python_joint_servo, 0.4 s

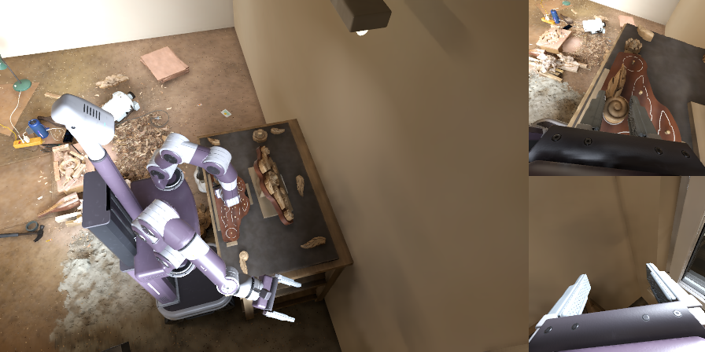R joints 48 -19 37 115 -52 -27 -134, 413 -466 1196, 82 -39 -41, -47 -87 -11, 94. L joints -29 32 52 96 -51 52 1, 273 225 868, -14 78 -61, 98 18 0, 39. Torso joints 736. Base. Camera 252 -675 2302, 15 52 -84, 97 -25 1
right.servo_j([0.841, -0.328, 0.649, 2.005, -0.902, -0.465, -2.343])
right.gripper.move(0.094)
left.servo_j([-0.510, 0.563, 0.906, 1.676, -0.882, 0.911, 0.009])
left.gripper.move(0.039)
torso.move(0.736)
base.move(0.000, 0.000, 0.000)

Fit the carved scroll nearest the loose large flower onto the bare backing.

left.servo_j([-0.513, 0.593, 0.912, 1.650, -0.886, 0.904, 0.021])
left.gripper.move(0.000)
